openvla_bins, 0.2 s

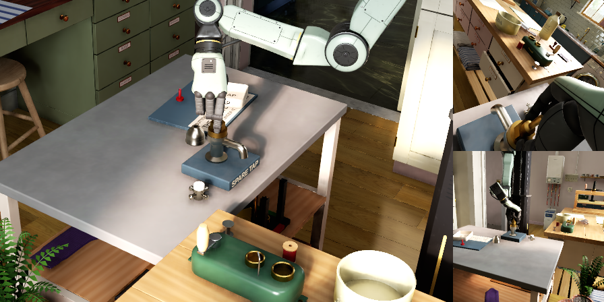R -23 -72 1826, 2 85 52, -2 52 -85, 17, tips 18 32 148, 20 82 149, 8 54 75, -13 50 67. Base. Camera 1029, 5 -85 -52

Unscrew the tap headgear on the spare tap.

128 128 128 128 129 128 38 129 126 128 128 131 128 128 128 128 128 128 128 128 128 128
